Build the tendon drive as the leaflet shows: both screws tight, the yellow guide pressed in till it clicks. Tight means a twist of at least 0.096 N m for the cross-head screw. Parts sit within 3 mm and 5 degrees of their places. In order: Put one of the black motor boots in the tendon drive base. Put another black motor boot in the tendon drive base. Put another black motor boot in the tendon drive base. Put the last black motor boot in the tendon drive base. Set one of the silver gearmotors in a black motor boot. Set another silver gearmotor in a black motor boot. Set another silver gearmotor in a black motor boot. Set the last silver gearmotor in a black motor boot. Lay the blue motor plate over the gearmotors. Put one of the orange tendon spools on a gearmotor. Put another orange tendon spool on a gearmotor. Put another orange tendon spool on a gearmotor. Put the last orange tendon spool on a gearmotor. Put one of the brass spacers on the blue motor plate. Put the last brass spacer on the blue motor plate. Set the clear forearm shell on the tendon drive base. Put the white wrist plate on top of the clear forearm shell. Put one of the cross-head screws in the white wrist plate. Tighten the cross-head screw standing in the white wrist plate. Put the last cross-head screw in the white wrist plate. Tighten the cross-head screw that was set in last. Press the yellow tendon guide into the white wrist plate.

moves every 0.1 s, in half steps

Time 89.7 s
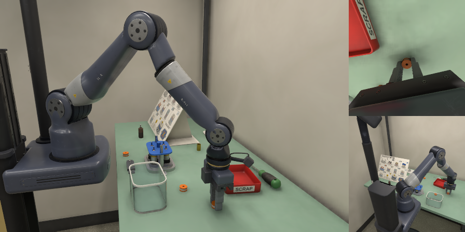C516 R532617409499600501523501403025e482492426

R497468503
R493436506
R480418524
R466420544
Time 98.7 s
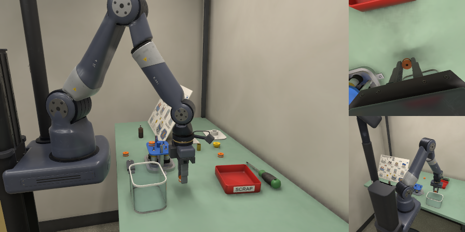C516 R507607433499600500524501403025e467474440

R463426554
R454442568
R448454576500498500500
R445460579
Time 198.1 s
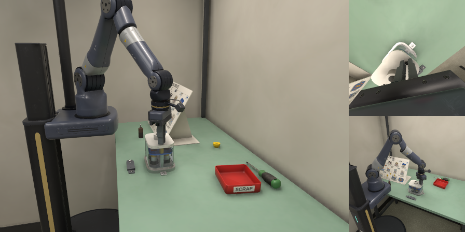C516 R489590466500600500461500408010e448465499

R497500503501608502500
R497500503500610500500
R497500503500610500500
R497500503502608499500
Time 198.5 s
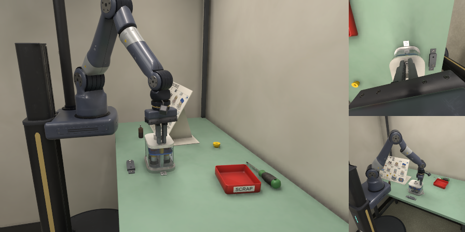C516 R489590466499600500406499465010e448465499

R497500505502610499500
R497500505500610500500
R497500505500612500500
R499500504502610499500
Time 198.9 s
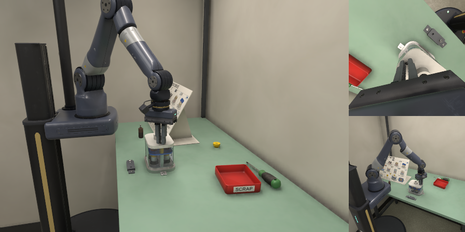C516 R489590466499600500411499546010e448465499

R499500504502608499500
R499500504500612500500
R499500504500610500500
R501500502500610500500
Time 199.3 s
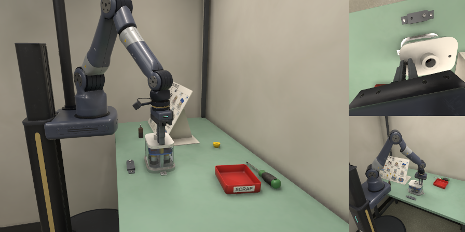C516 R488590466499600500464500593010e448465499

R501500502502610499500
R501500502499602498500
R501500502499566498500
hold
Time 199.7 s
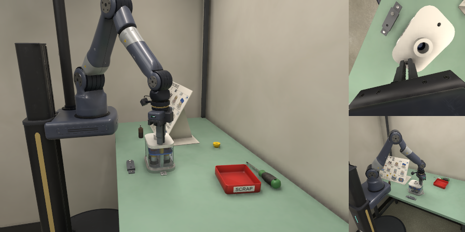C516 R488590466499600500541500591010e448465499

hold
R501500502500500500500
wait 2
R500500500500500500510
R500500500500500500507
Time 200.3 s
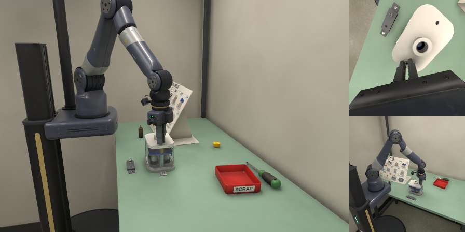C516 R489590466499600500543500591015e448465499

hold
hold
R499498502500492500500
R499498502500454500500
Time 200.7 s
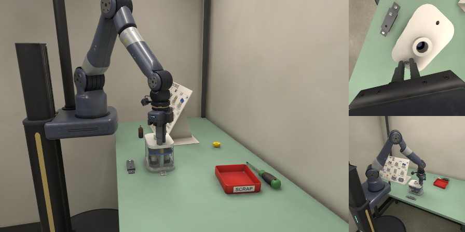C516 R489590466499600500542500591017e448465499

R500498500500414500500
R500500500500394500500
R498500501500392500500
R498500501500390500500
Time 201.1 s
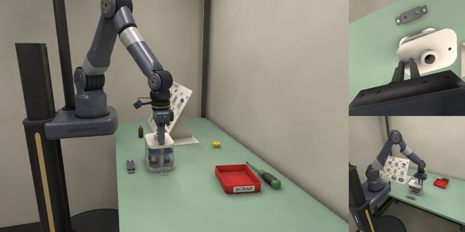C516 R489590466499600500470500596017e448465499

R500498500500390500500
R500498500500392500500
R498498501500392500500
R498500501500392500500
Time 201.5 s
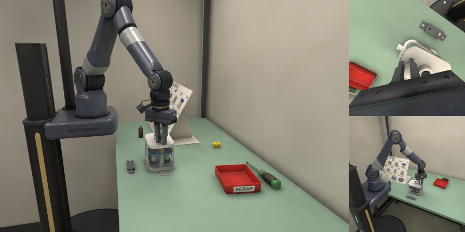C516 R489590466499600500410499544017e448465499

R498500501500390500500
R501500502500392500500
R501498502500392500500
R500498500500390500500
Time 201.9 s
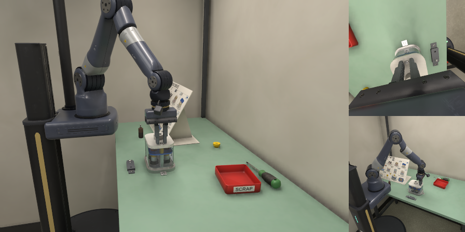C516 R489590466500600500406500465017e448465499

R498498501500390500500
R498500501500392500500
R498500501500392500500
R498500501500390500500
